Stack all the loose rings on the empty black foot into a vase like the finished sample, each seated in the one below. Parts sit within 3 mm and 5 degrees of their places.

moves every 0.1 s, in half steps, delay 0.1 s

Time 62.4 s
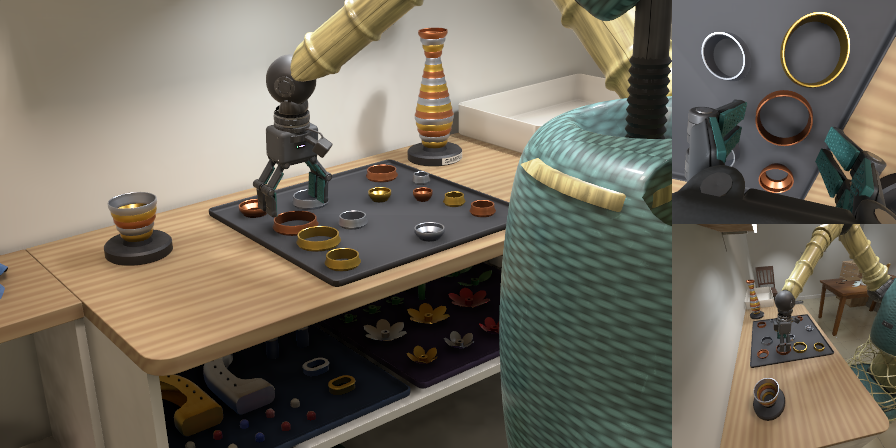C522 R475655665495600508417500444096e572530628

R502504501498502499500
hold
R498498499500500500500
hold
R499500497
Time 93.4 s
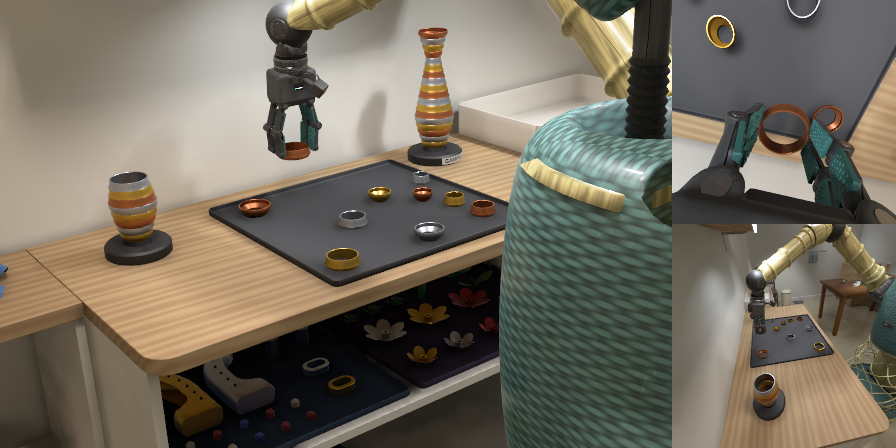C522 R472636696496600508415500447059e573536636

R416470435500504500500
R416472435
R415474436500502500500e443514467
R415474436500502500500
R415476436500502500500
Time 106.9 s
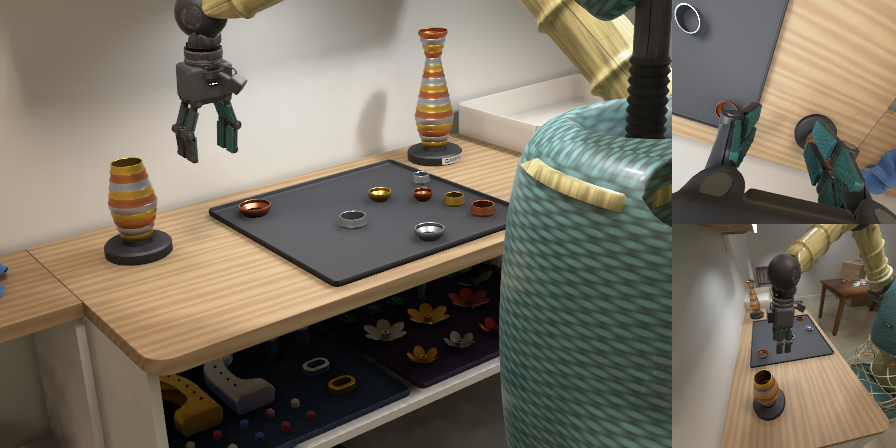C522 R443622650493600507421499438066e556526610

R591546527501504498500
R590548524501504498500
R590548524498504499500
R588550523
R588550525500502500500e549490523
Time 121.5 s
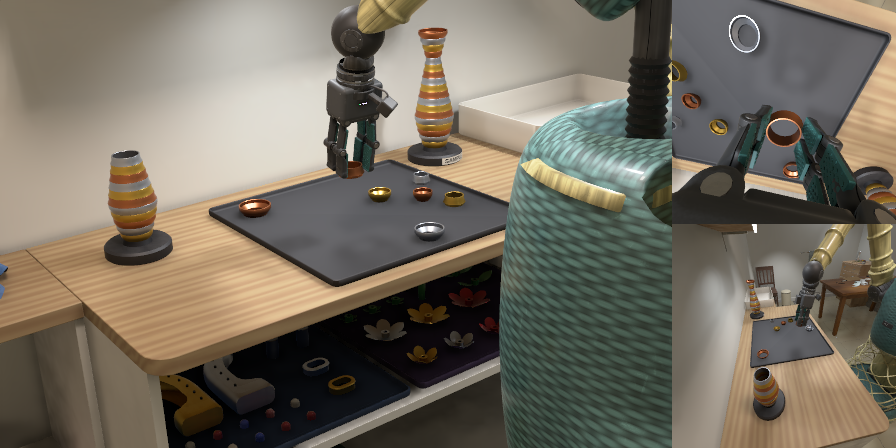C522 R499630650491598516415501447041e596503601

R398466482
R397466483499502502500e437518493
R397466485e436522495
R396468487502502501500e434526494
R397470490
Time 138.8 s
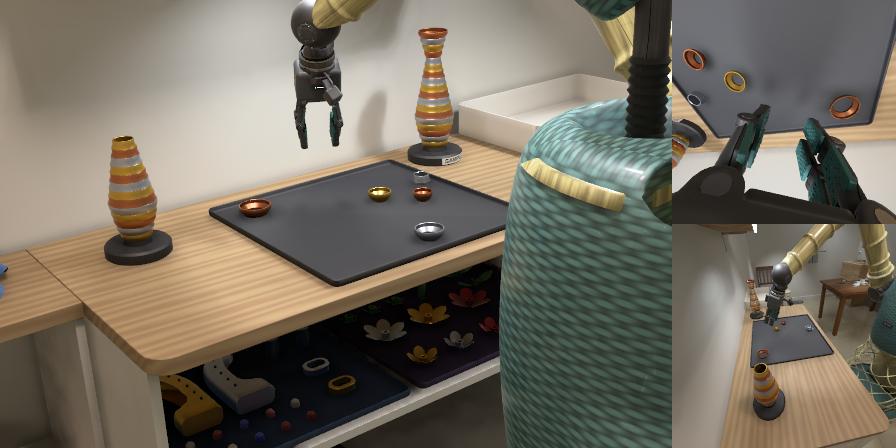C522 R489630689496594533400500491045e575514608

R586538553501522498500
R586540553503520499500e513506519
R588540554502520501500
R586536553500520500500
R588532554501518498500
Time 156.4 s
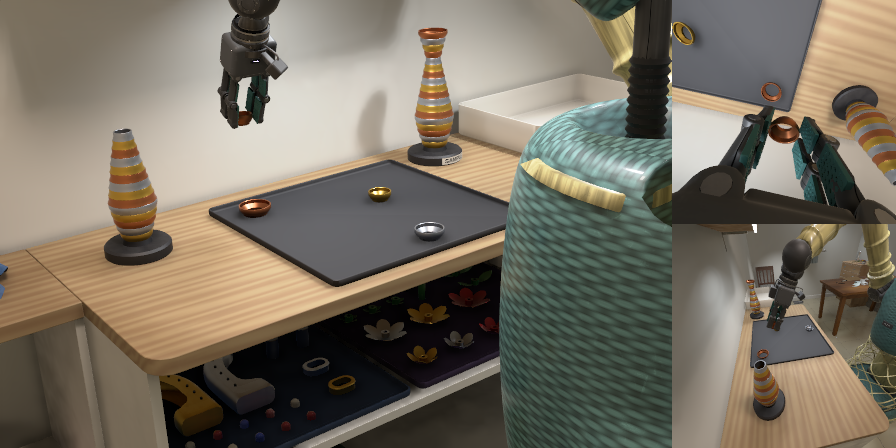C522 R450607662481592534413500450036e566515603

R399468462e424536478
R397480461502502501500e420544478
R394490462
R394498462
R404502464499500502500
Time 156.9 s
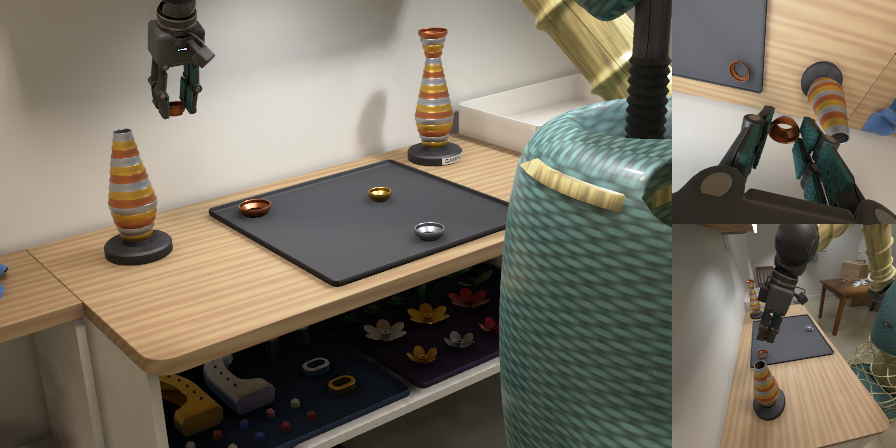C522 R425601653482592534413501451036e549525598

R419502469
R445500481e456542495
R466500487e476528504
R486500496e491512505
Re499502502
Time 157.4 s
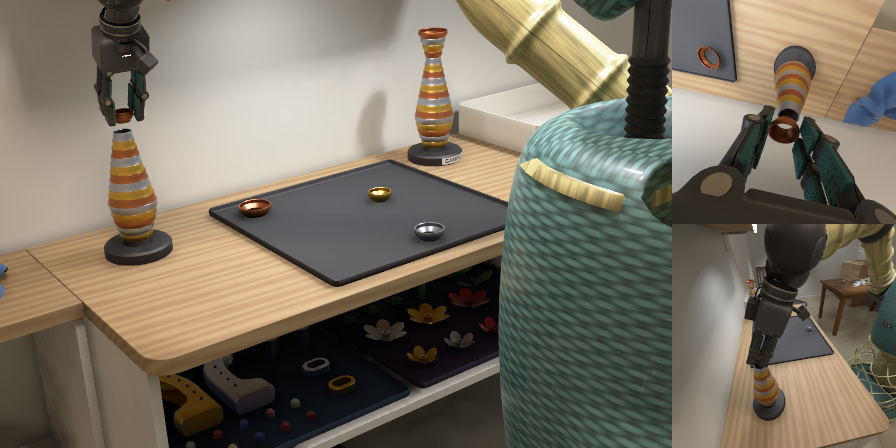C522 R406601645482592534412500452036e533539595

R500498500502500501500
hold
R500502500
R502508501
R504514502
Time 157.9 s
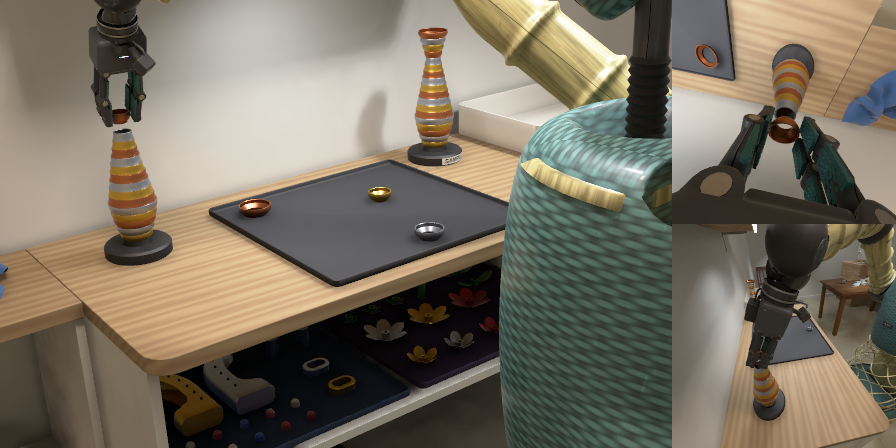C522 R406602645481592534412500452036e533539595

R503516503500498500500
R501516503500494500500
R500512500500486500500
R499506497500480500500
R501504498499478502500
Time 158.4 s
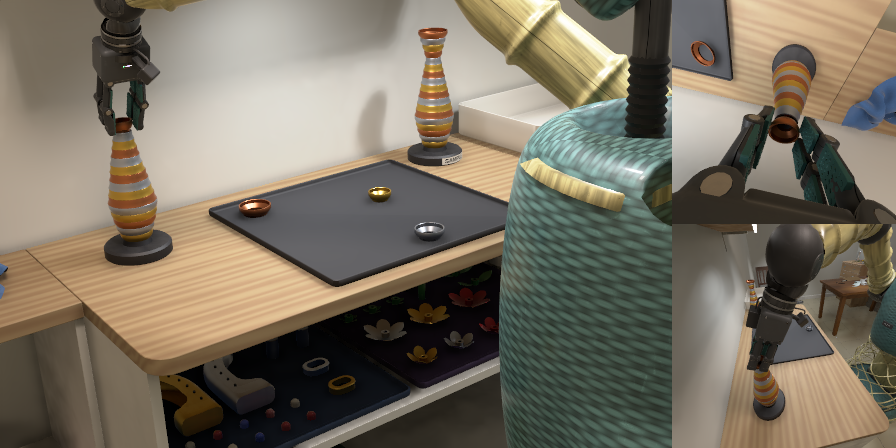C522 R406606646479592533416501445036e534538598

R502504501499482502500
R502504501500488500500
R500502500
hold
hold
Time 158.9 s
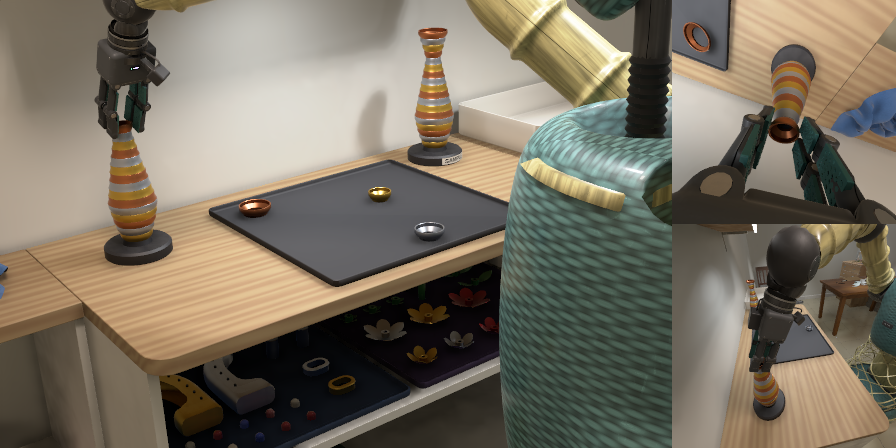C522 R406606646475592530423500436036e536537600

hold
hold
R500502500500498500513
hold
R500500500500500500500
hold
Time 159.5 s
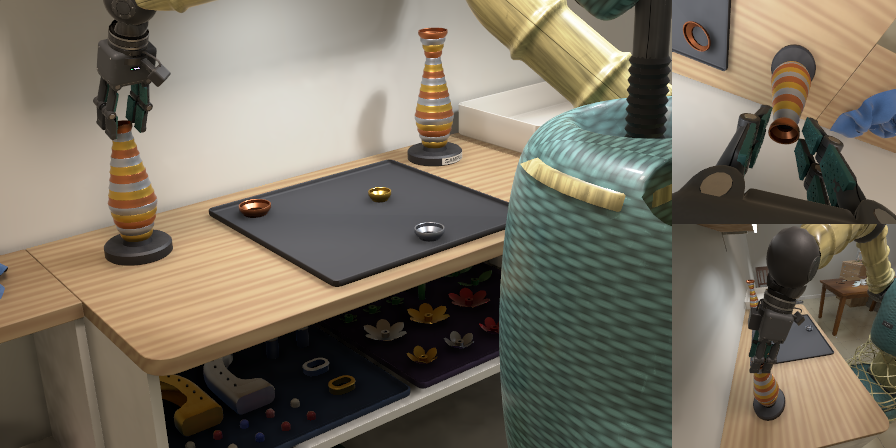C522 R406607646475592530423500436049e537537600

R502496496
R510490489
R519482482
R533474480e535464496
R548474487500500500503e547456499
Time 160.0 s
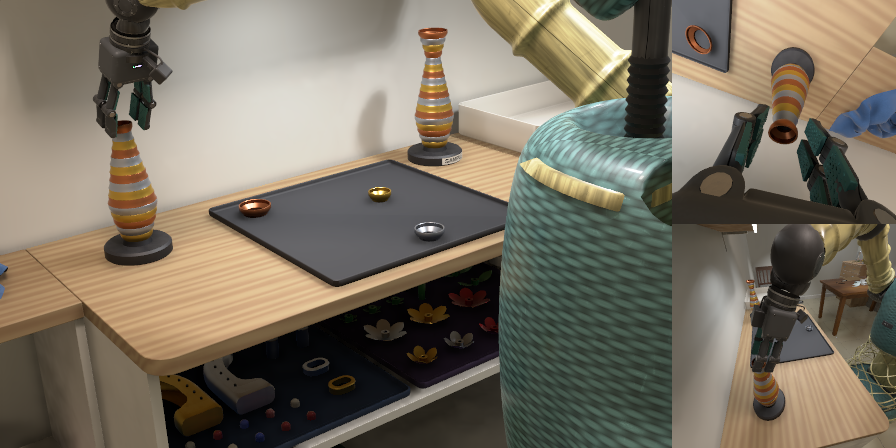C522 R409604643475592530423500436049e541532599

R567482511500502500500e562452509
R585492535
R595498548500502500500
R597502552500502500504
R596514551500502500500e575466528
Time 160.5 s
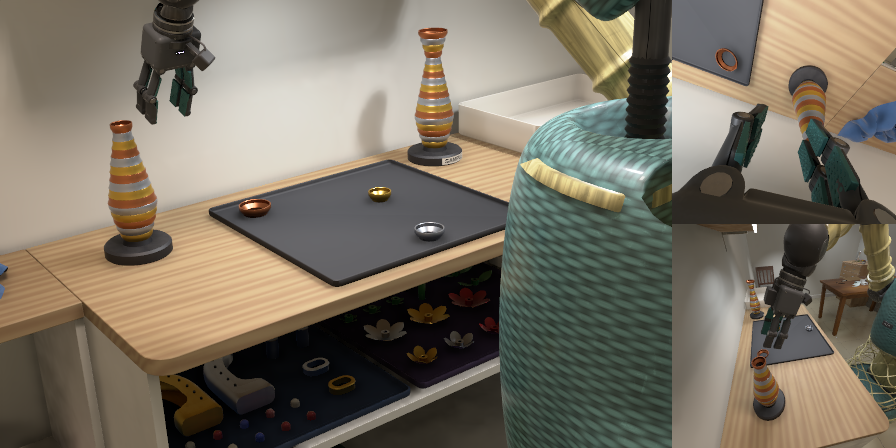C522 R427601649474591531423500437052e556522602

R592526549500502500500e570474530
R589540550500504500500e563480527
R590546548e557484524
R588550547501504498500e552488522
R586550547e548490520
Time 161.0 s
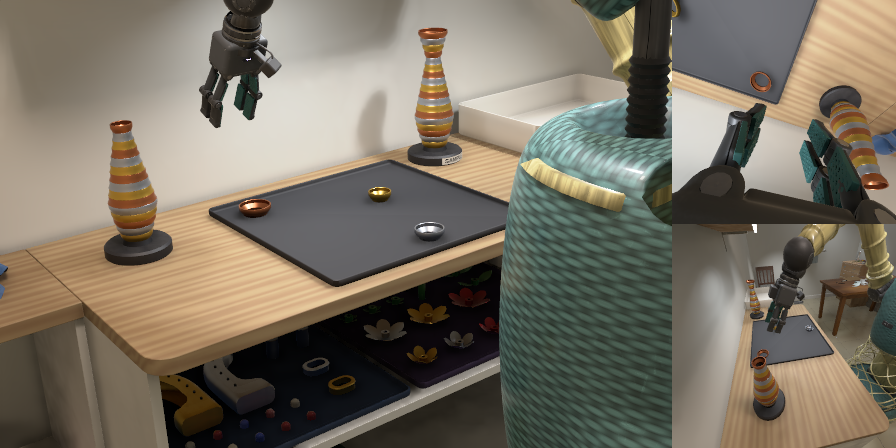C522 R454611663474591532421499439056e577514610

R583554545502504501500e544492520
R581556544
R582556542
R582556542501502498500
R581556544501504498500
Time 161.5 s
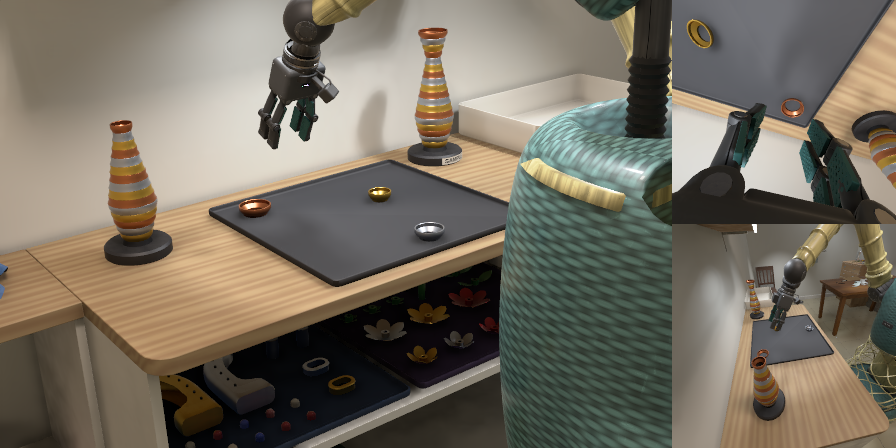C522 R477626675475591534420500440056e588512615

R581556544500504500500e532504521
R583554545500504500500e537506526
R585552544e535506525
R585550544501502498500e533506524
R583546545501502498500
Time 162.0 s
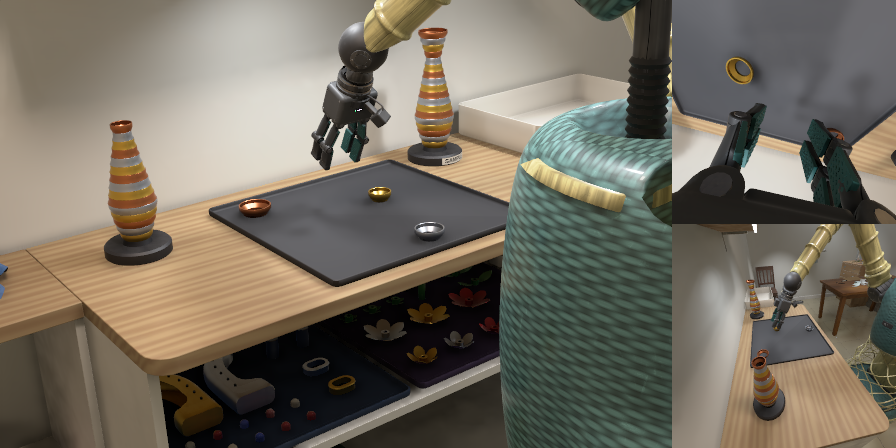C522 R500640688475590535418500443056e598514621

R576542542
R562538533500502500500
R538532518
R515524507
hold
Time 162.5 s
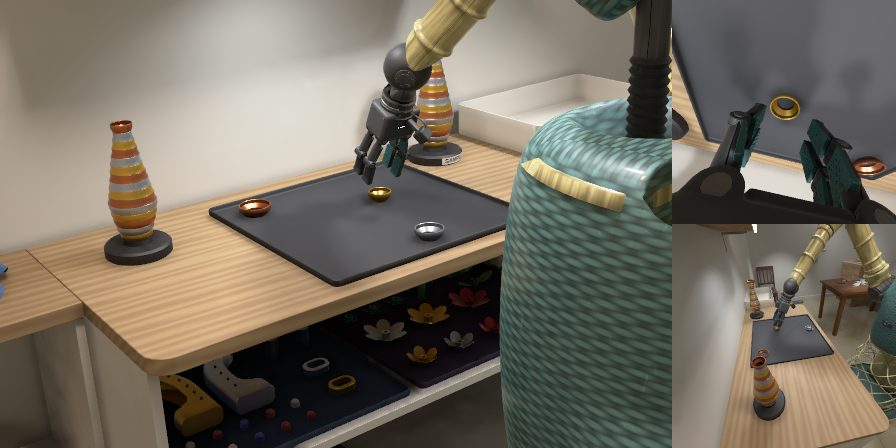C522 R516651696476591535417500444056e601516626

R502502501
hold
hold
R495518497
R495536496
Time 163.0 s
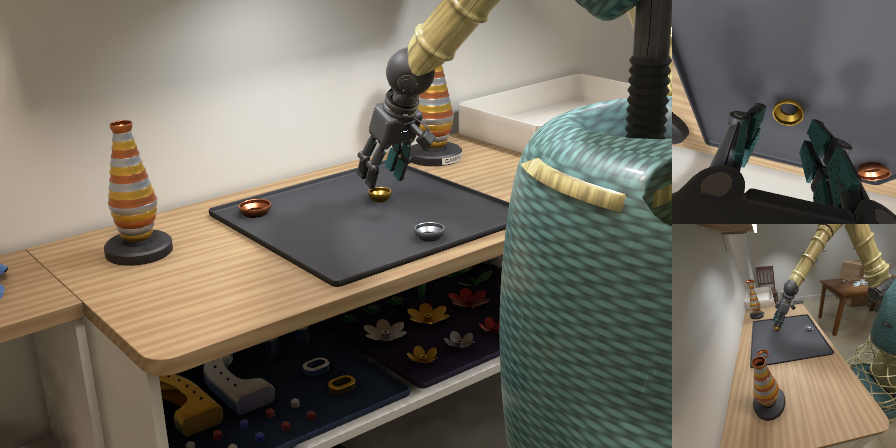C522 R516652696476590535417500444056e600516626

R497538497e472512507
R500530500e481510509
R500518500e485508504
R498510499e489504499
Re496502500
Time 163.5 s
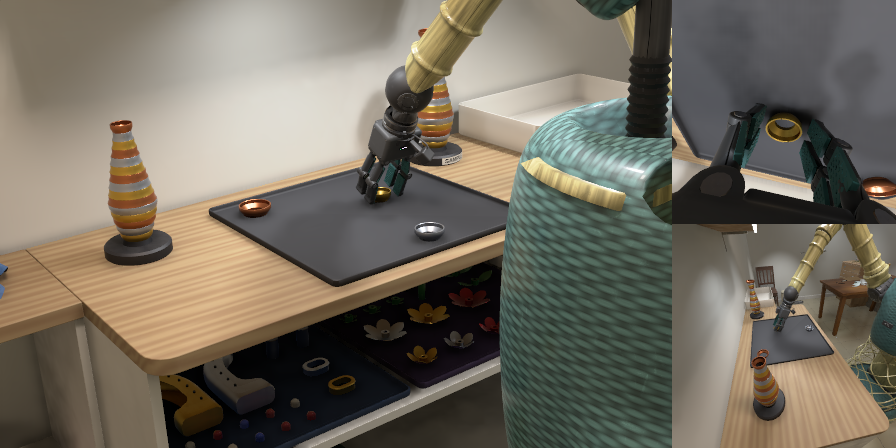C522 R515660696476591535417500444056e594519627

hold
hold
R500500500500500500485
hold
hold
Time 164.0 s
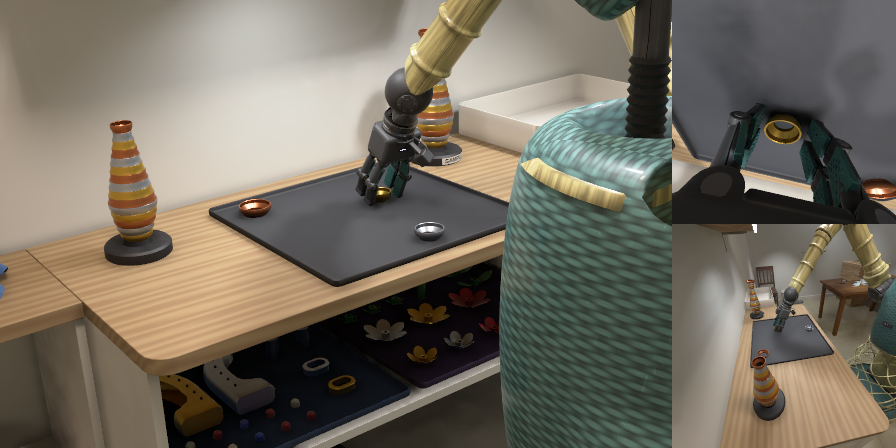C522 R515660696476591535417500444053e594519627

hold
R501496498
R501482498
R498464499
R491446496
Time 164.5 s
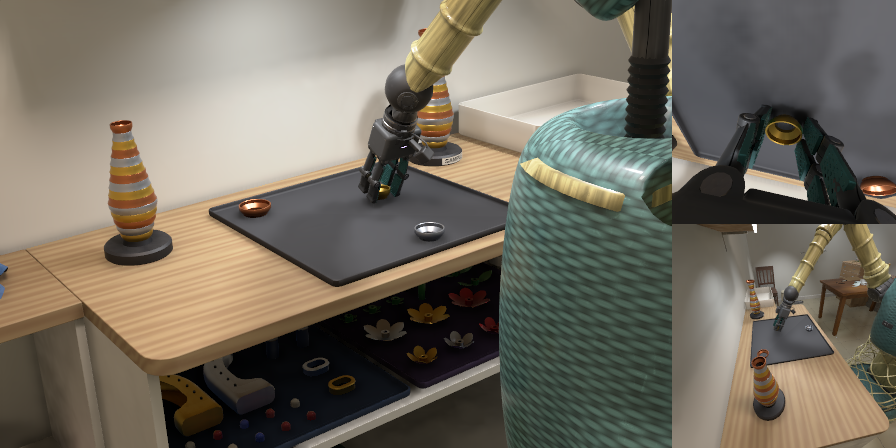C522 R515658696476591535417500444043e595518627

R480436491
R452440476
R426448466500502500500
R411450459e461494475
R411446459500502500500e464494477
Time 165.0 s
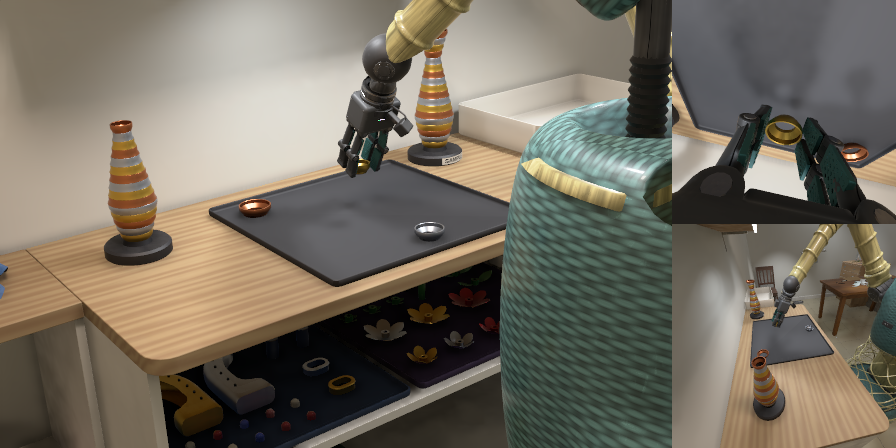C522 R501641689477591535417500445043e595514621

R416442461500502500500e463494474
R415442461500502500500e462496473
R410440456500502500500e460498473
R412440457500502500500e460498473
R416438461500502500500e459500474
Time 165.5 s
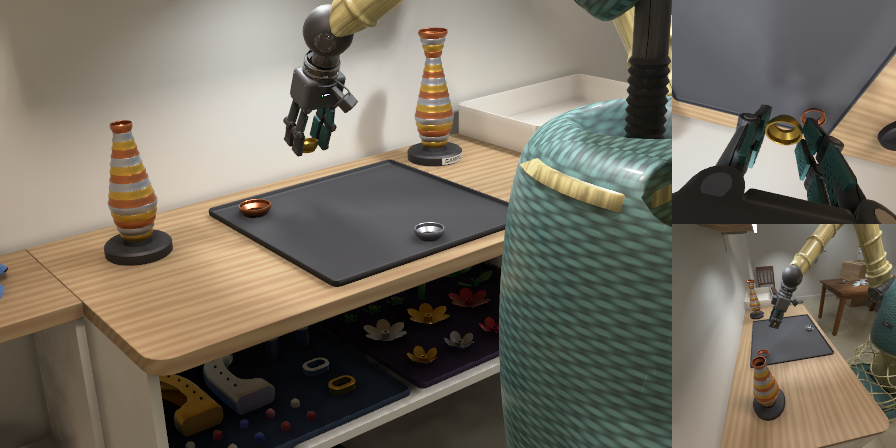C522 R477626678478591536415501447043e585513613

R416438461499504502500e459502474
R415438461e455504473
R415440461500502500500e453506474
R415442461500502500500e450510475
R411444459e446514473
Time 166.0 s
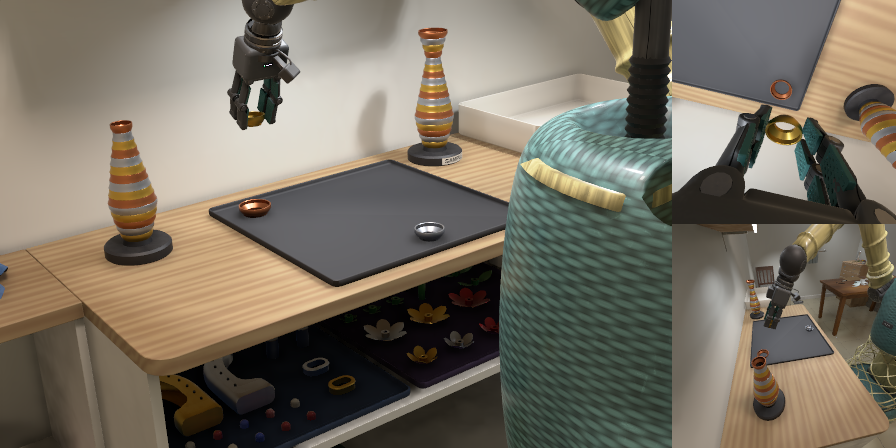C522 R455609668479591536414500449043e572514606

R409448458502502501500e442518473
R409452458502504501500
R406464455
R402478455499502502500
R400490454
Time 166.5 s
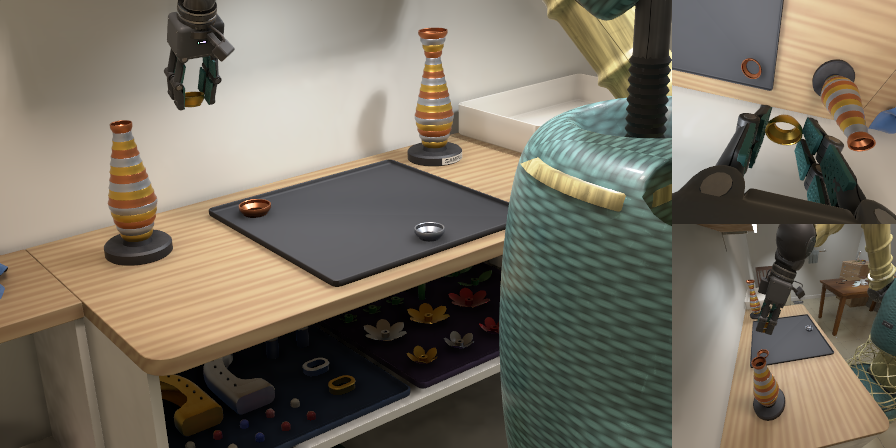C522 R432598657480591537413500451043e558519600

R400498454502502501500e418556477
R409502458
R424502465
R447500476
R469498486e477524503
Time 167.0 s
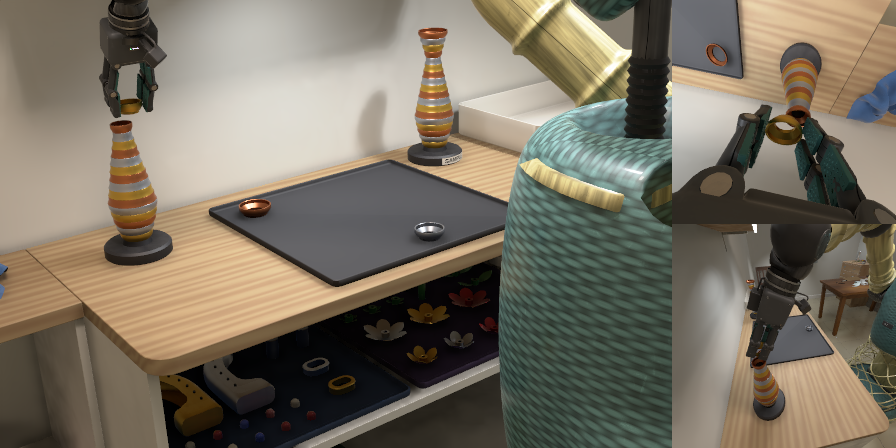C522 R407598646480591537412501452043e535535593

R487498494e493512510
R497500501499500502500e500504504
Re502500501
hold
hold
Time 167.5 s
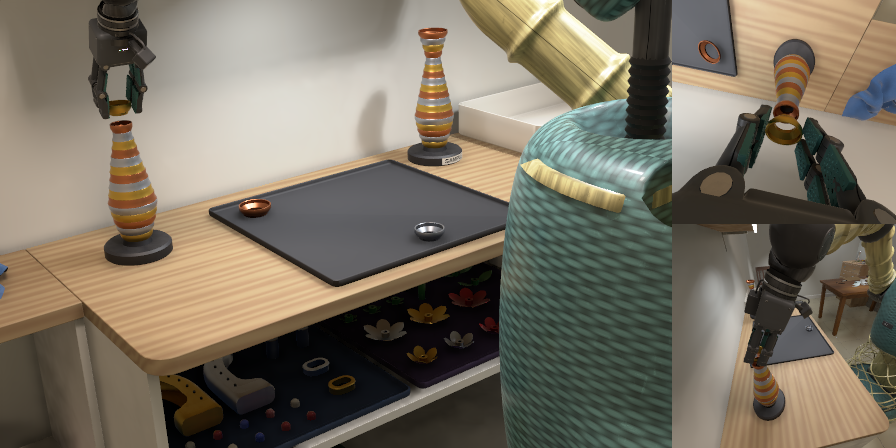C522 R406598645480591537412500452043e534537595

R502508501
R502516501
R502520501500498500500
R502518501500492500500
R502512501500486500500
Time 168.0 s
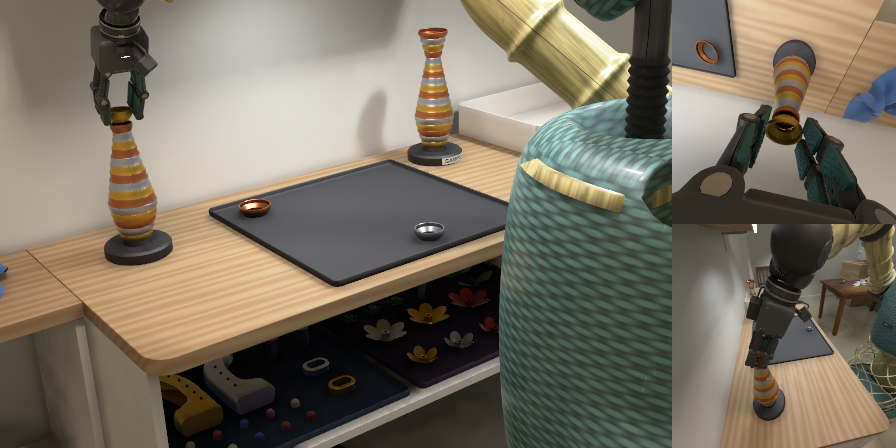C522 R406602646479591537414500450043e535537595

R501506498500480500500
R501504498500478500500
R501504498500480500500
R500504500
R502504501500496500500
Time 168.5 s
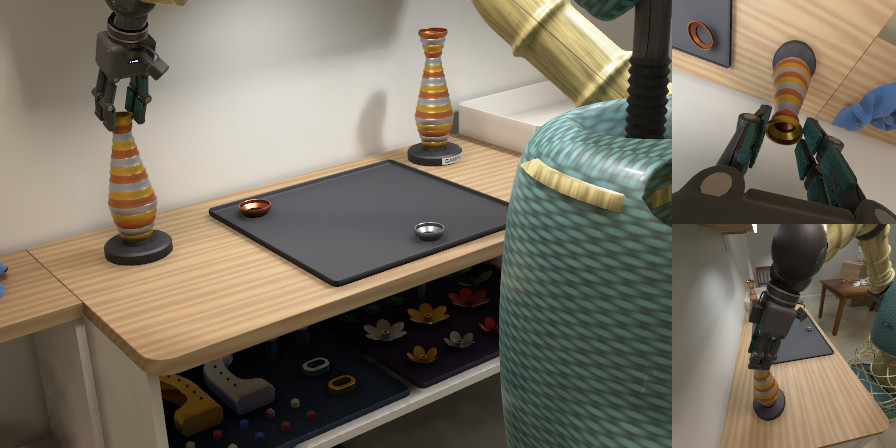C522 R406603646473591533423500437043e538536599

R500502500
hold
hold
R500500500500500500513
hold
hold
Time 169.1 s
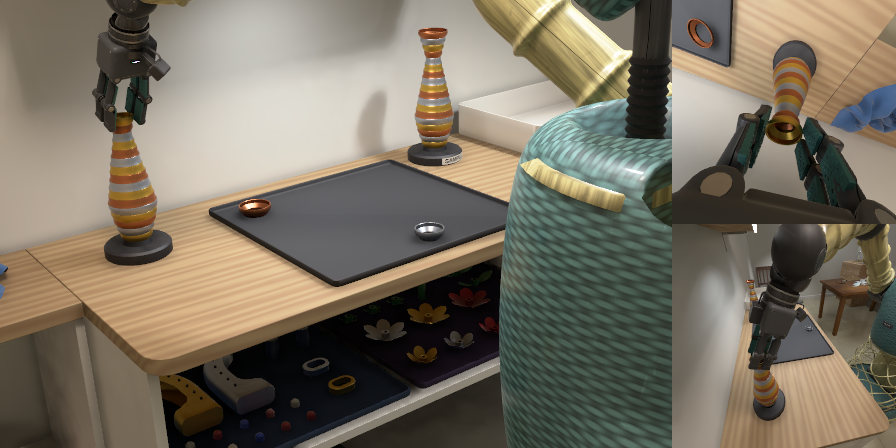C522 R406603646473591533423500436043e538535600

hold
R505494494
R512484484
R531474475
R553472472e554446494
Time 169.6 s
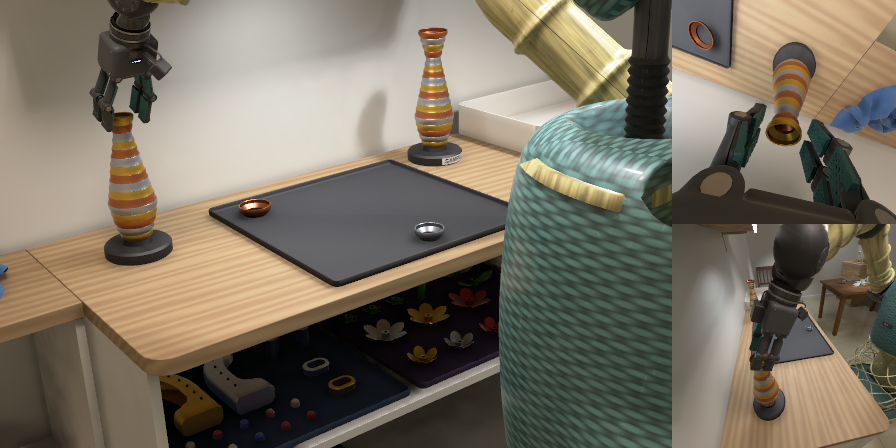C522 R408601644473590533423500436056e541531598

R578478479500500500504e572436498
R599488495e586432500
R611500503500502500505e592436501
R614508506
R612520505498504499500
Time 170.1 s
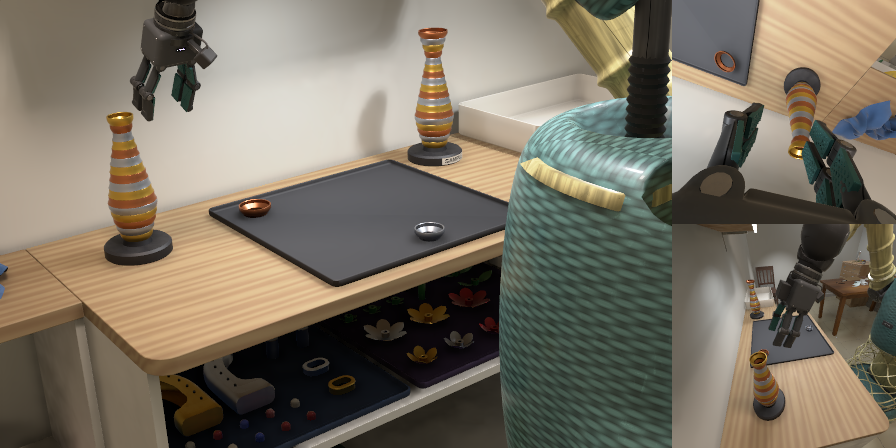C522 R429598640472590534423500436062e559517597

R608532506
R604542504501504498503
R605548507e566470495
R603550506
R600554507498504499500
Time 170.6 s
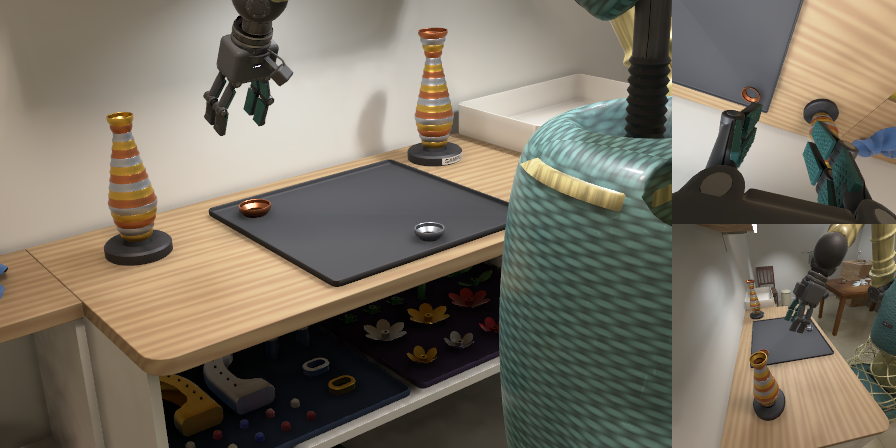C522 R461608642473590535421500438065e583504595

R599556506
R597556501501504498500
R596556502e535484481
R595558504501502498500e532486484
R597558505500504500500e524488480
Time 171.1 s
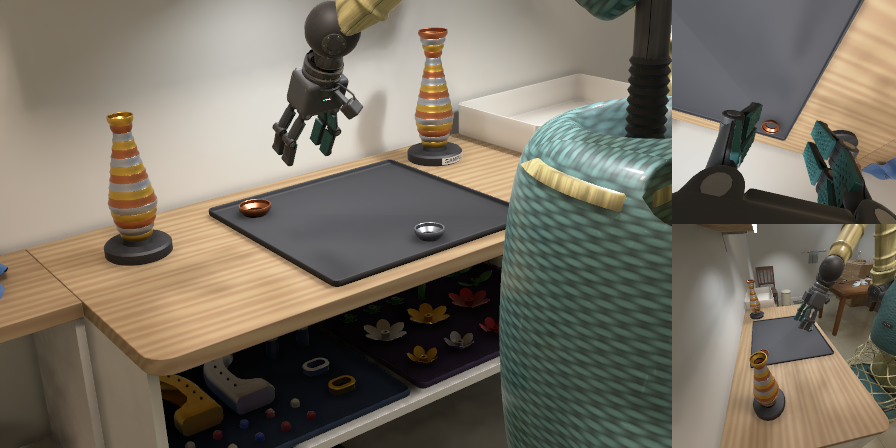C522 R487624643473589536419500441065e594499590

R598556503
R598556501501502498500
R599554504501504498500
R599552504
R601550505
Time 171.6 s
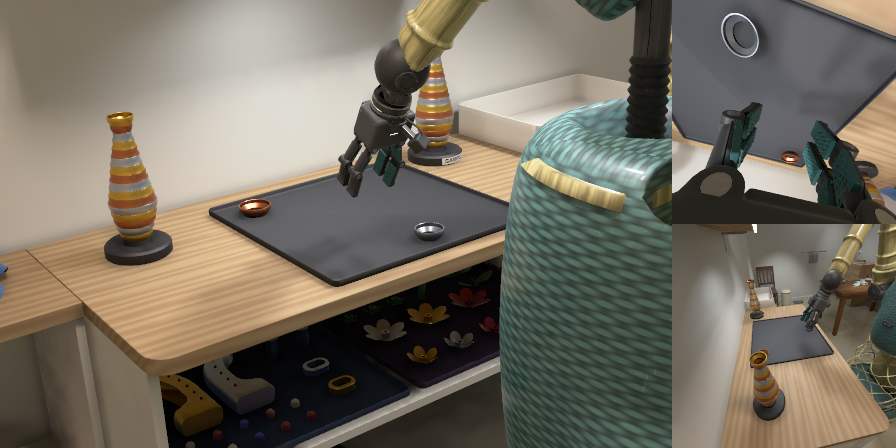C522 R514639644474589537418500443065e596496580

R595544504498502499500
R582540503
R561536502501502498500
R530530501
R511520501
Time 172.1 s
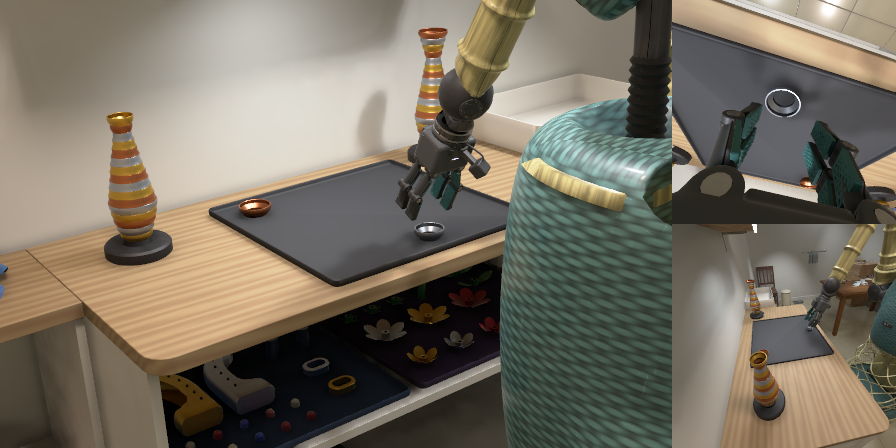C522 R534649645474589537418499443065e591496575

hold
hold
hold
hold
R498500499
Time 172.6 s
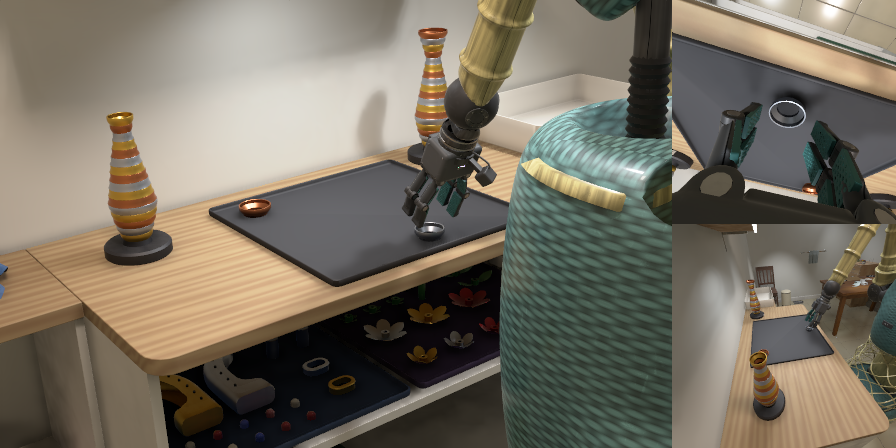C522 R536652645475589537417500444065e586497573

hold
R498500499
R498502499
hold
hold
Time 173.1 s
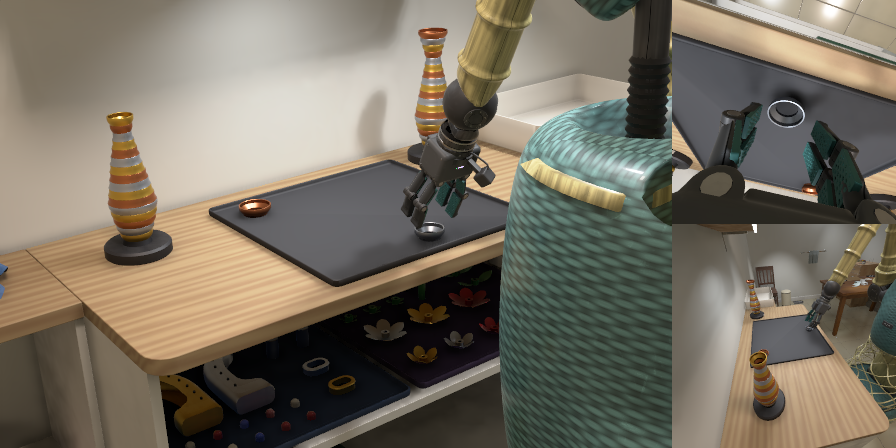C522 R535652645475589537417500444065e585497573

hold
R500514500
R499530502
R499536502
R500528500
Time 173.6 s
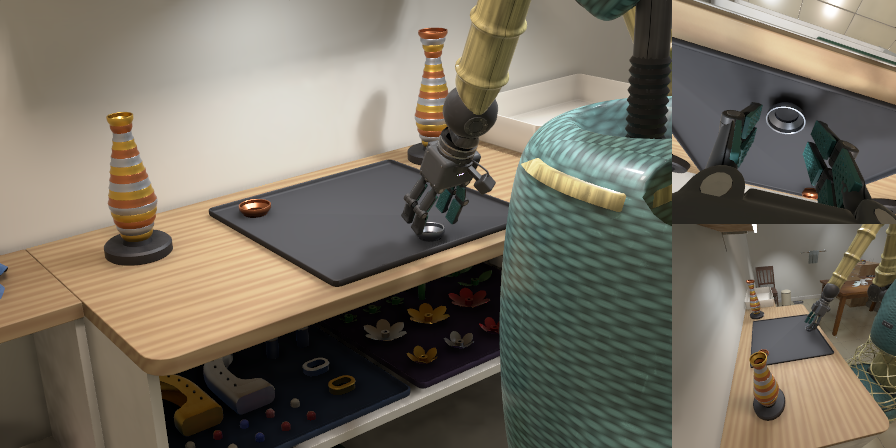C522 R535656645475589537417500444065e580499572

R503518499
R501510498e478508494
R498504499e492504498
Re498500499
Re500500500
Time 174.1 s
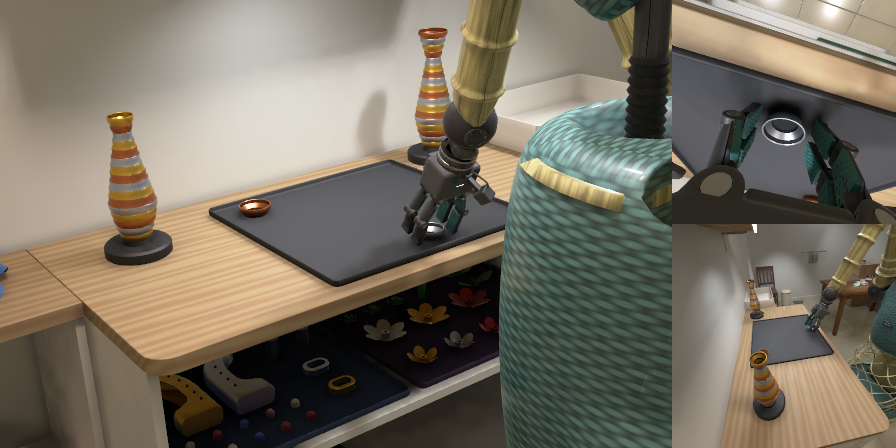C522 R535660645475589537417500444065e571502571

R500500500498500499484e500500500
Re500500500
R500500500500500500500e500500500
Re501500498
R501496498
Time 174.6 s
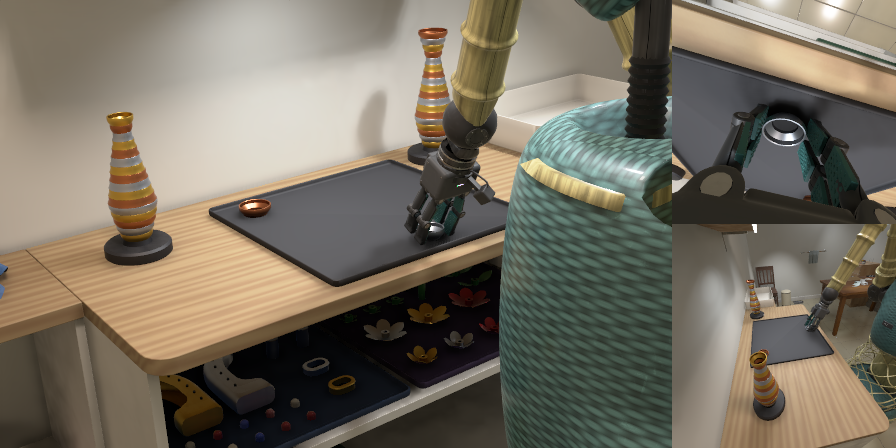C522 R535660645475590537417500444051e571503571

R501482498
R498466499
R491448500
R479438502
R449442501
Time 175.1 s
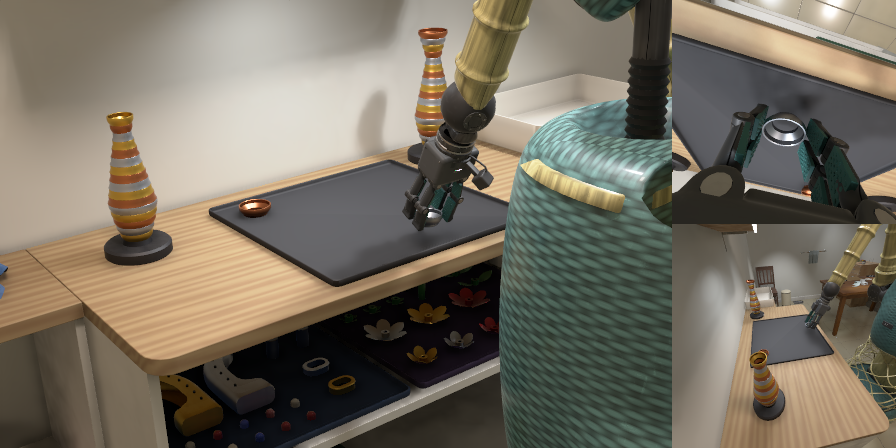C522 R533650645475590537417500444051e591497576

R420450501500502500500
R403454499
R402450499500502500500
R405446500
R405446500499502502500
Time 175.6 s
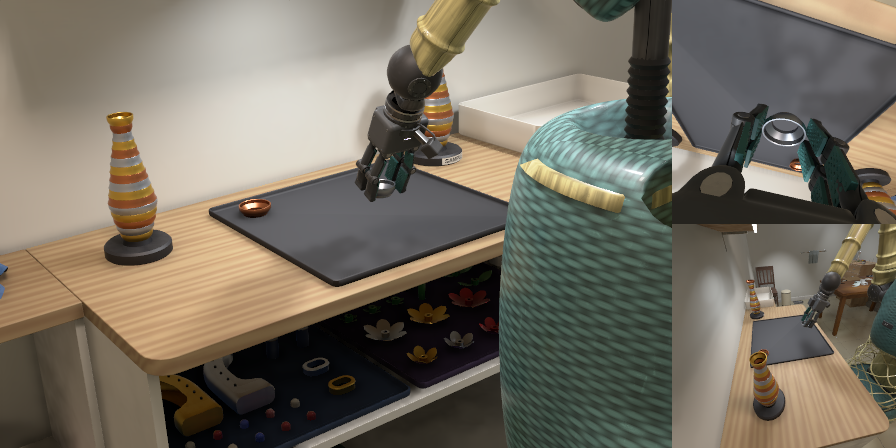C522 R510636645476590537416500446051e597497585

R405444500
R404442498502502501500
R404440498e472510513
R407442497500502500500
R407442501499502502500
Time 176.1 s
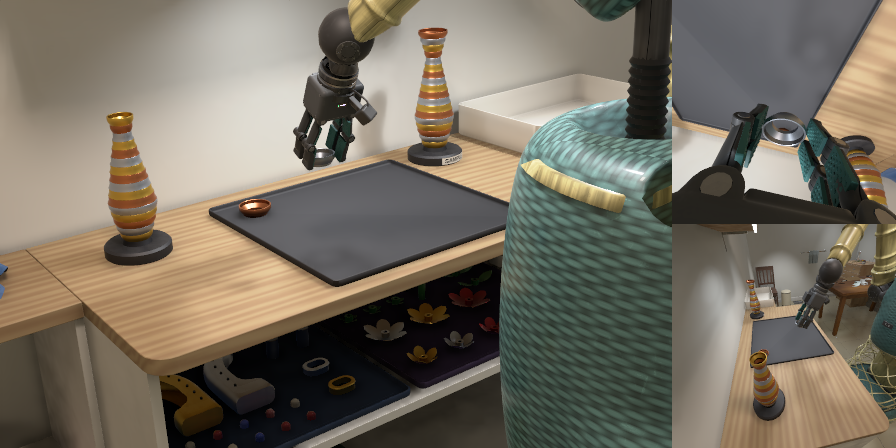C522 R487622645477590538415501447051e592499588

R407442501499502502500
R408442499
R406444498502502501500e451520506
R405446500
R403448499501502503500
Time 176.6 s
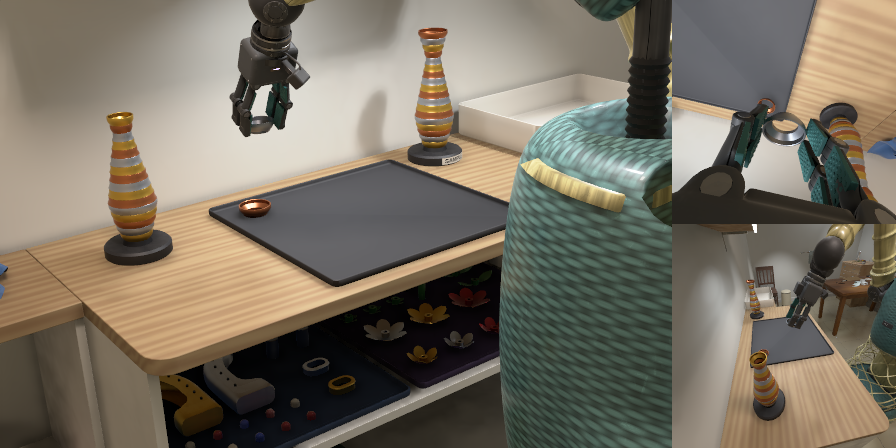C522 R461607645478590538414501449051e581504592

R402450499499502502500
R399454500
R396466501502502501500e421544503
R394478500e415552503
R390490500502502501500e409560502
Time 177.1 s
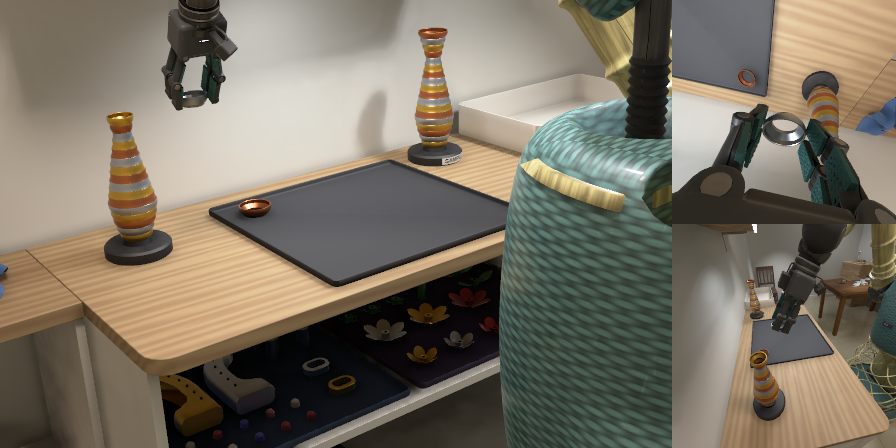C522 R431594645479590538413500451051e558517593

R392500501501502503500e408568499
R403504499501502503500e415568498
R420502501
R445498501
R467500500
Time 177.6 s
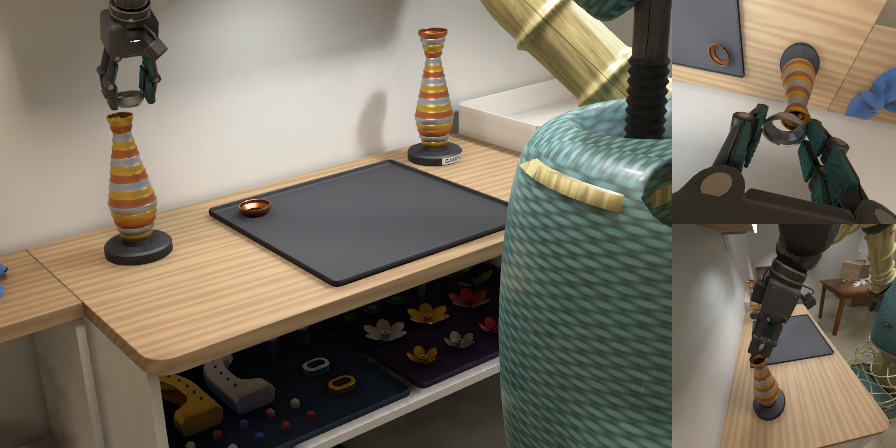C522 R408594645479590538412500452051e537534593

R485500500
hold
hold
hold
hold
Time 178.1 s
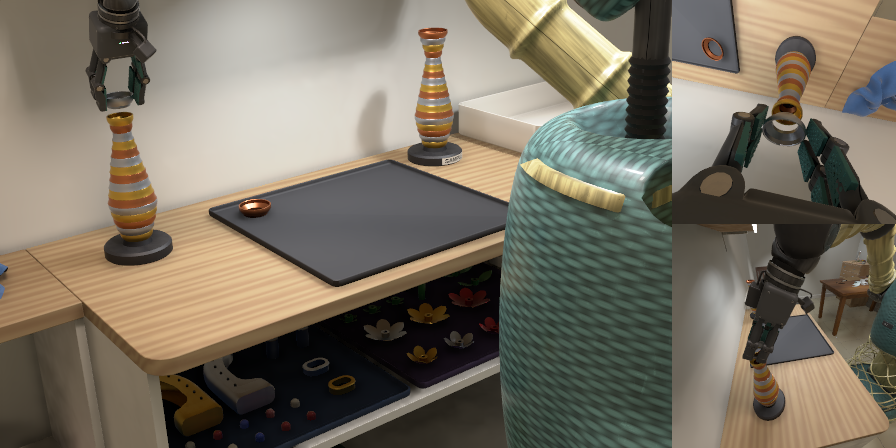C522 R406594645479590539412500452051e535535593

hold
R501498503
hold
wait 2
R499508497
R499516497
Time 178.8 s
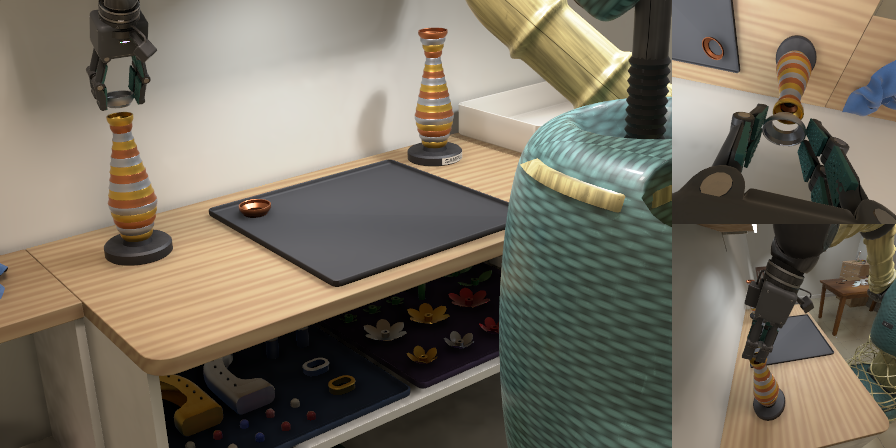C522 R406594646478589539412500452051e535535593

R500520500500496500500
R500518500500492500500
R502512501500486500500
R502506501500482500500
R502504501500480500500
